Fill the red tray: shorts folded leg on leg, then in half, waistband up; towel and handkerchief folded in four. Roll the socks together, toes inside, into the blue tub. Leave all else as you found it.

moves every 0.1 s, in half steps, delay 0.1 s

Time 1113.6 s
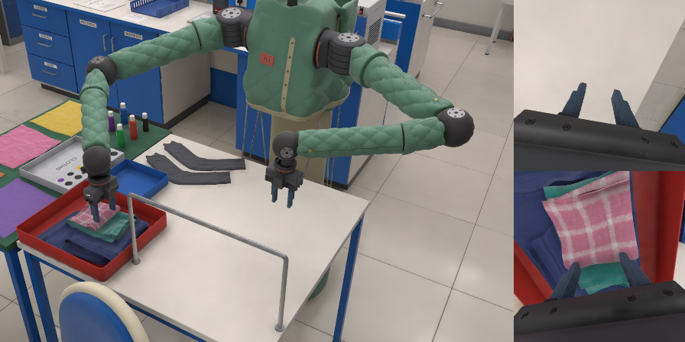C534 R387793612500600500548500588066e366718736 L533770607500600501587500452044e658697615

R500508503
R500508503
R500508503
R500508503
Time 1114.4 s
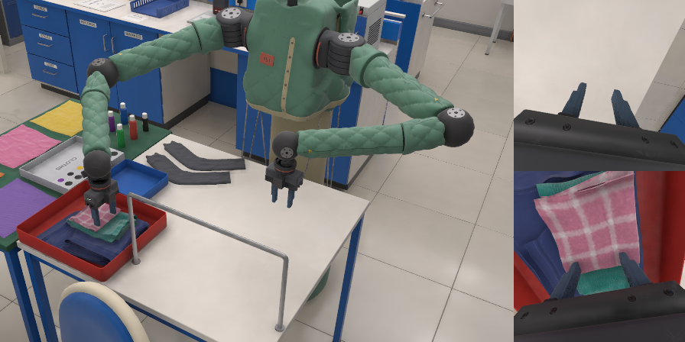C534 R387798612500600500548500588066e367720736 L533770607500600501587500452044e658697615

R500510503
R500508503
R500508503
R500508503
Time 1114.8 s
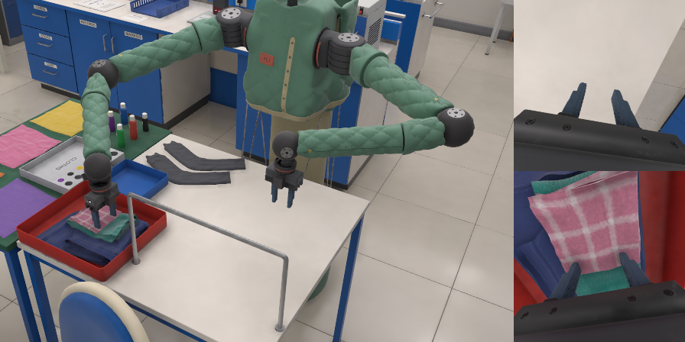C534 R387800612500600500548500588066e367721736 L533770607500600501587500452044e658697615

R500508503
R500508503
R500510503
R498510501
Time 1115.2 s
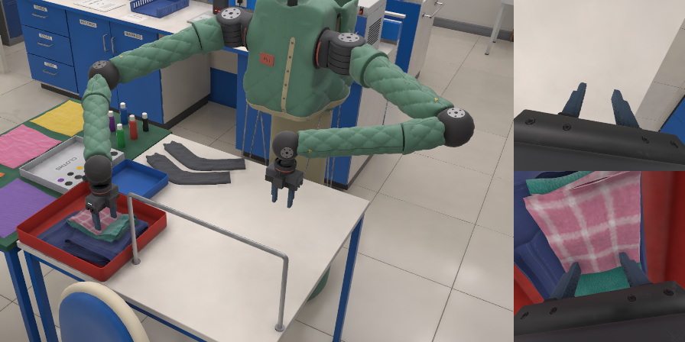C534 R387802612500600500548500588066e367722736 L533770607500600501587500452044e658697615

R500494503
hold
hold
hold
